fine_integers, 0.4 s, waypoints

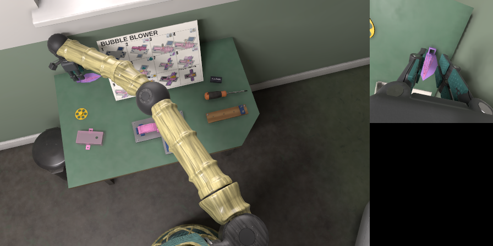R 1040 -137 811, -1 0 -100, 91 -41 0, 30. Base. Camera 155 -78 2141, 28 -21 -94, -61 -79 0
104005,-13695,81138,26401,17027,-127,3027,0,0,0

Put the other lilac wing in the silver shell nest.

103677,-13770,77150,26282,17110,47,3027,1,0,0
